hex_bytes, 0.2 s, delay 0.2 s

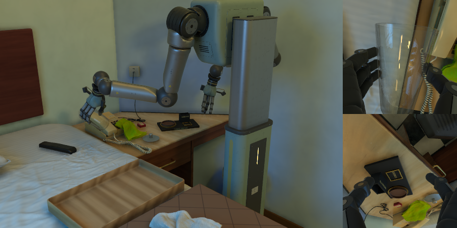R 193 677 1997, -27 96 -1, 2 0 -100, 92, tips 0 -56 145, 23 102 129, 0 54 147, -23 101 131. L -407 616 1691, -31 91 28, 61 -4 79, 75, tips 0 51 145, 23 -44 147, 0 -42 146, -23 -41 147. Base. Camera 809, 0 34 94, 100 1 0

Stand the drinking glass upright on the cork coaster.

8008008008008008004448008008008008008008008008008008008007B4A4880F6DA92989C85A800800800800800800800800800800800800800800800
